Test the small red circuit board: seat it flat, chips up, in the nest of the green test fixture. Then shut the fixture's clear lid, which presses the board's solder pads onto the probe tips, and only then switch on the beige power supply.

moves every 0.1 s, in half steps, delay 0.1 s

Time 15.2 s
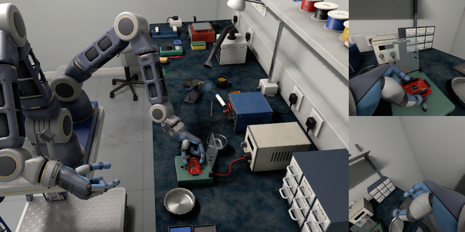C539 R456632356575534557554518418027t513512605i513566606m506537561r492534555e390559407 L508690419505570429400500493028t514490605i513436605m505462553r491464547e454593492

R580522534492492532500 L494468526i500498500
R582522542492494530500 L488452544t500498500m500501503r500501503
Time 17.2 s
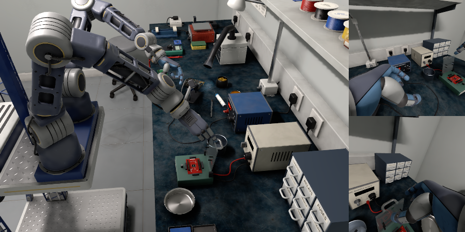C539 R519653415547584526548500412035t513507605i513572606m505537562r492534556e421566402 L490652495505571429400500493027t512488605i513434605m505464562r491467555e394595562

R502500502500500500500 L490488536
L494494516
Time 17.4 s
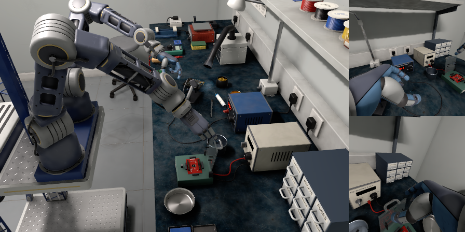C539 R520654416547584526548500412035t513507605i513572606m505537562r492534556e423567402 L489650501505570429400500493027t512488605i513434605m505464562r491467555e389600567

hold
hold
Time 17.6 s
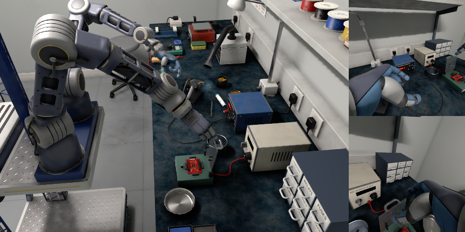C539 R520654416547584526548500412035t513507605i513572606m505537562r492534556e423567402 L489650503505570429400500493027t512488605i513434605m505464562r491467555e387602568

L498498498
R498498500
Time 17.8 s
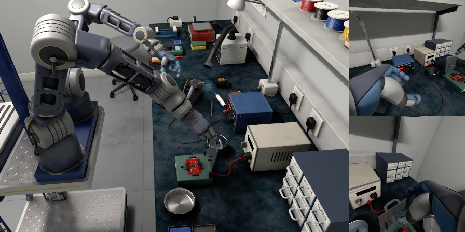C539 R520654416547584526548500412035t513507605i513572606m505537562r492534556e423567402 L489650503505570429400500493027t512488605i513434605m505464562r491467555e387602568

L498498500
R500498504500506502500
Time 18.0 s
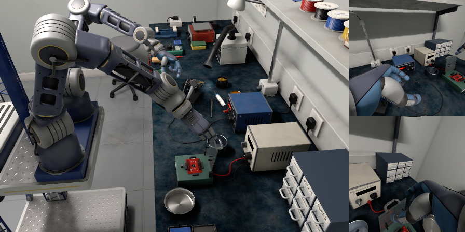C539 R520654416547584526548500412035t513507605i513572606m505537562r492534556e423567402 L489650503505570429400500493027t512488605i513434605m505464562r491467555e387602568

R504500508498514506500
R510504514496522510500
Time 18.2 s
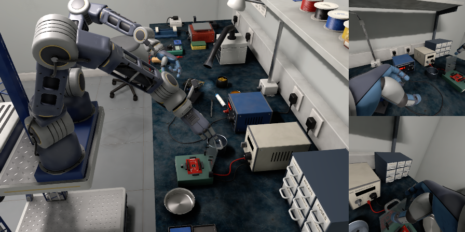C539 R521654417547586523543500410035t513507605i513572606m505537562r492534556e425568403 L489650503505570429400500493027t512488605i513434605m505464562r491467555e387602568

R514506518498528514500
R516506520498532516500
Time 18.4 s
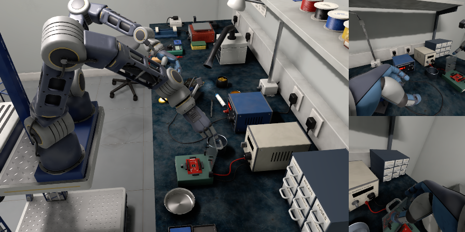C539 R522655418545587518536501407035t513507605i513572606m505537562r492534556e428569403 L489650503505570429400500493027t512488605i513434605m505464562r491467555e387602568

R516506522496534516500
R516506522496532514500 L498498498
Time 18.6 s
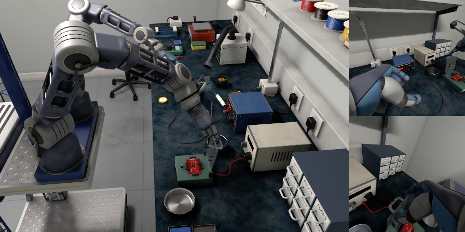C539 R524656420541590512524502403035t513507605i513572606m505537562r492534556e434572404 L489650503505570429400500493027t512488605i513434605m505464562r491467555e387602568

R516508522496532514500
R516510520496532514500
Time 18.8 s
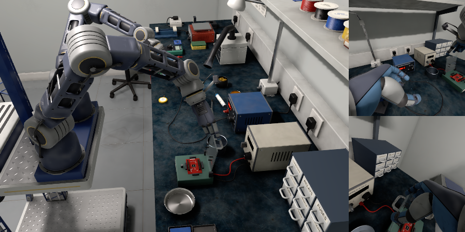C539 R526657422537593506512502401035t513507605i513572606m505537562r492534556e440576406 L489650502505570429400500493027t512488605i513434605m505464562r491467555e387602568

R514516520496530514500
R506522512498522510500
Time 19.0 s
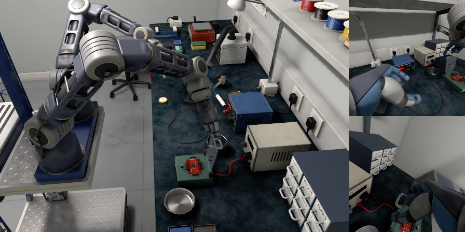C539 R528658425532595500499500400035t513507605i513572606m505537562r492534556e447580410 L489650502505570429400500493027t512488605i513434605m505464562r491467555e387602568

R498530506
R492528500500502498500
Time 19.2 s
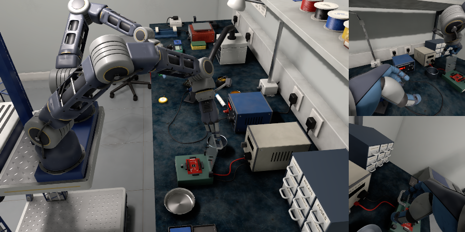C539 R528663426529596497492500400035t513507605i513572606m505537562r492534556e452585412 L489650502505570429400500493027t512488605i513434605m505464562r491467555e387602568

R484522498500500496500
R468514498498500488500
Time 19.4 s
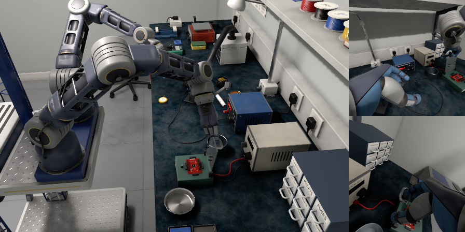C539 R527665426530595497492500400035t513507605i513572606m505537562r492534556e453585412 L489650502505570429400500493027t512488605i513434605m505464562r491467555e387602568

R446502496498500476500
R432500494498500470500
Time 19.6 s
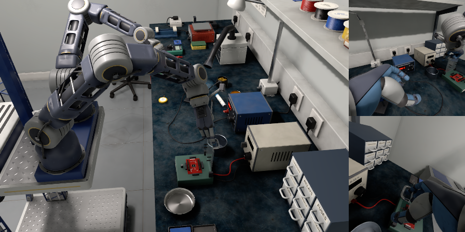C539 R523666426536593496492499400035t513507605i513572606m505537562r492534556e451584412 L489650503505570429400500493027t512488605i513434605m505464562r491467555e387602568

R430510494498500470500 L498498500
R432520496498500470500e470476506
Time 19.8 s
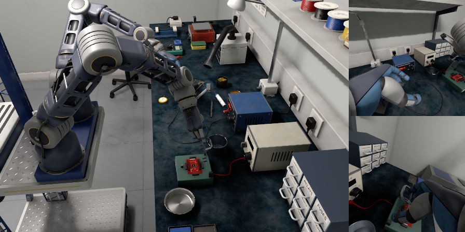C539 R514667425549587496492499400035t513507605i513572606m505537562r492534556e443576413 L489650503505570429400500493027t512488605i513434605m505464562r491467555e387602568

R436530496498500468500
R442540496498500468500
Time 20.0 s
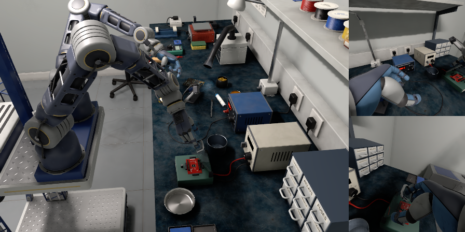C539 R509669424557582495492499400035t513507605i513572606m505537562r492534556e441575414 L489650503505570429400500493027t512488605i513434605m505464562r491467555e387602568

R450548496498502468500
R458552496498502470500
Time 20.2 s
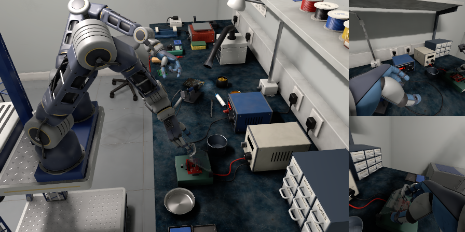C539 R503674424566575495493499400035t513507605i513572606m505537562r492534556e441575415 L489650503505570429400500493027t512488605i513434605m505464562r491467555e388602568

R468552498498500472500
R478544500498500478500
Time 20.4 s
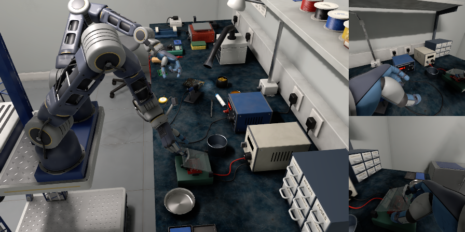C539 R499681424576565494492499400035t513507605i513572606m505537562r492534556e450582418 L489650503505570429400500493027t512488605i513434605m505464562r491467555e388602568

R488534500500500486500
R494528500500500492500e532534500
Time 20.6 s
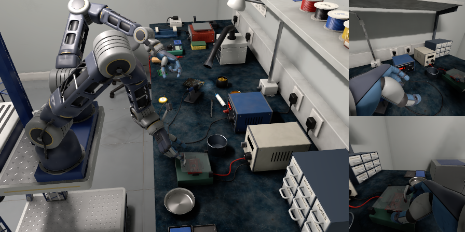C539 R498684424579561494492499400035t513507605i513572606m505537562r492534556e452584419 L489650503505570429400500493027t512488605i513434605m505464562r491467555e387602568

R496524500500502496500
R498522498500502496500
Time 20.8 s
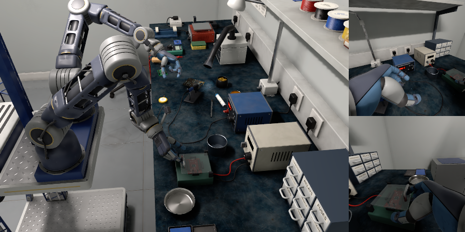C539 R498687424581559494492500400035t513507605i513572606m505537562r492534556e456588419 L489650503505570429400500493027t512488605i513434605m505464562r491467555e387602568

R498524498
R500526498i496500500
